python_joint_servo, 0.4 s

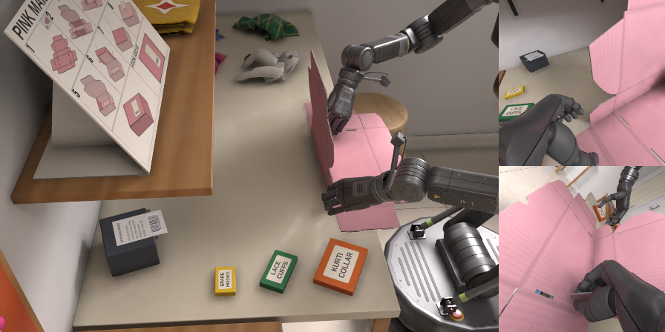R joints 26 28 -38 95 51 -58 -51, 481 -104 818, 35 -6 -94, 22 98 2, 0, tips 14 36 124, 21 49 123, 5 50 124, -12 50 121, -27 50 109. L joints 40 53 -56 91 75 -38 24, 505 221 863, -7 -46 -88, -99 16 0, 70, tips 15 -4 124, 21 -89 125, 4 -89 125, -13 -90 121, -27 -91 108. Torso joints 352. Base. Camera 784 1086 1750, -4 -75 -66, -100 7 -2
right.servo_j([0.459, 0.489, -0.666, 1.654, 0.885, -1.012, -0.891])
right.gripper.move(0.000)
right.move_thumb(0.014, 0.036, 0.124)
right.move_index(0.021, 0.049, 0.123)
right.move_middle(0.005, 0.050, 0.124)
right.move_ring(-0.012, 0.050, 0.121)
right.move_little(-0.027, 0.050, 0.109)
left.servo_j([0.704, 0.931, -0.972, 1.583, 1.303, -0.661, 0.416])
left.gripper.move(0.070)
left.move_thumb(0.015, -0.004, 0.124)
left.move_index(0.021, -0.089, 0.125)
left.move_middle(0.004, -0.089, 0.125)
left.move_ring(-0.013, -0.090, 0.121)
left.move_little(-0.027, -0.091, 0.108)
torso.move(0.352)
base.move(0.000, 0.000, 0.000)

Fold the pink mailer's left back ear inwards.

right.servo_j([0.451, 0.483, -0.675, 1.621, 0.885, -0.997, -0.911])
right.move_thumb(0.017, 0.051, 0.120)
right.move_index(0.021, 0.048, 0.123)
right.move_middle(0.005, 0.049, 0.123)
right.move_ring(-0.013, 0.049, 0.120)
left.servo_j([0.677, 0.880, -0.993, 1.720, 0.944, -0.739, 0.742])
left.move_thumb(0.015, -0.005, 0.124)
